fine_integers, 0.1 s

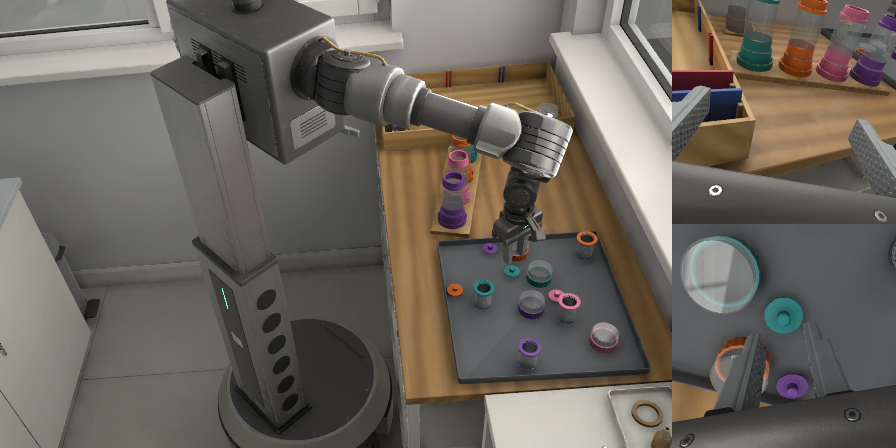R 342 -500 72, 0 0 -100, -99 16 0, 31. L 447 123 113, 38 -91 -17, -92 -39 0, 110. Base. Camera -691 -1180 1305, 45 59 -68, 74 -67 -9
34239,-50034,7169,20297,-23964,-38,3111,44662,12347,11287,16491,-10927,13816,11000,0,0,0

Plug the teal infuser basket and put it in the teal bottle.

34280,-49996,6814,20291,-23970,-40,3111,44670,12341,11284,16492,-10925,13813,11000,-5,-1,-1
